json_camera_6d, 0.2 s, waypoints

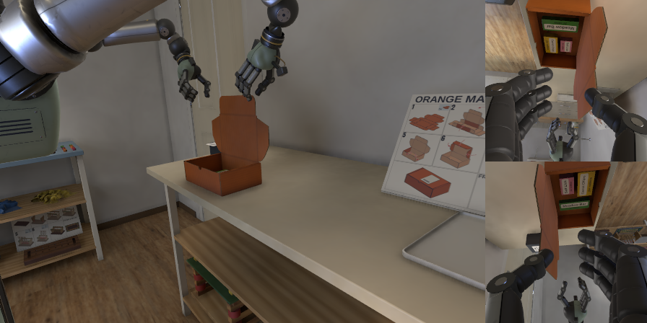R 29 -209 889, -30 70 65, -80 19 -57, 30, tips 0 -25 145, 23 23 147, 0 23 146, -23 23 146. L -165 -255 1135, 39 88 -27, 81 -19 56, 40, tips 0 32 145, 23 -24 146, 0 -25 147, -23 -25 147. Base. Camera 326, -7 -97 -24
{"right": {"position": [0.029, -0.209, 0.889], "rotation": [0.516, 0.694, -0.502, -0.803, 0.186, -0.566], "gripper": 0.030, "thumb": [0.000, -0.025, 0.145], "index": [0.023, 0.023, 0.147], "middle": [0.000, 0.023, 0.146], "ring": [-0.023, 0.023, 0.146]}, "left": {"position": [-0.165, -0.255, 1.135], "rotation": [-0.446, 0.436, 0.781, 0.805, -0.185, 0.563], "gripper": 0.040, "thumb": [0.000, 0.032, 0.145], "index": [0.023, -0.024, 0.146], "middle": [0.000, -0.025, 0.147], "ring": [-0.023, -0.025, 0.147]}, "base": [0.000, 0.000, 0.000]}

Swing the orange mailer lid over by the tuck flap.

{"right": {"position": [0.039, -0.208, 0.953], "rotation": [0.468, 0.775, -0.425, -0.807, 0.180, -0.563], "gripper": 0.030, "thumb": [0.000, -0.024, 0.145], "index": [0.023, 0.023, 0.147], "middle": [0.000, 0.023, 0.147], "ring": [-0.023, 0.023, 0.147]}, "left": {"position": [-0.091, -0.243, 1.129], "rotation": [-0.397, 0.543, 0.740, 0.807, -0.177, 0.563], "gripper": 0.032, "thumb": [0.000, 0.025, 0.145], "index": [0.023, -0.023, 0.146], "middle": [0.000, -0.023, 0.147], "ring": [-0.023, -0.023, 0.147]}, "base": [0.000, 0.000, 0.000]}
